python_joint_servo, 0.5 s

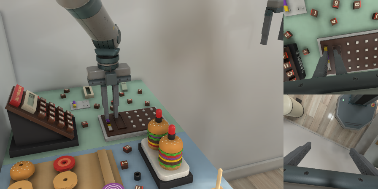R joints 96 -23 144 144 -47 -57 -131, 317 -307 198, 0 0 -100, 0 100 0, 128. L joints 44 69 -90 105 -121 54 28, 406 459 38, 0 0 -100, -31 -95 0, 19. Torso joints 945. Base. Camera -257 807 460, 74 -52 -43, -58 -81 0
right.servo_j([1.682, -0.409, 2.515, 2.509, -0.827, -0.997, -2.278])
right.gripper.move(0.128)
left.servo_j([0.773, 1.206, -1.574, 1.828, -2.116, 0.940, 0.486])
left.gripper.move(0.019)
torso.move(0.945)
base.move(0.000, 0.000, 0.000)

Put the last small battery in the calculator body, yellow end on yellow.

right.servo_j([1.683, -0.408, 2.515, 2.507, -0.829, -0.995, -2.276])
left.servo_j([0.876, 1.170, -1.518, 1.708, -1.957, 1.030, 0.321])
left.gripper.move(0.022)
base.move(0.000, 0.000, -0.001)
